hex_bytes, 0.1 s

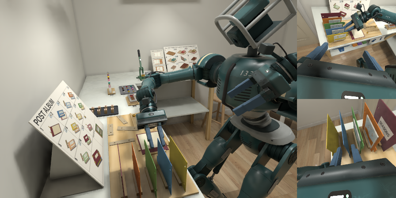R 14 380 536, 19 60 -77, -97 1 -23, 30. L 239 204 478, -72 66 23, 27 -4 96, 110. Base. Camera 1269, -2 36 93, 100 4 0

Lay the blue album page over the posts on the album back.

80A7F882E7DF8097FDFFF800800800800800800000800800800
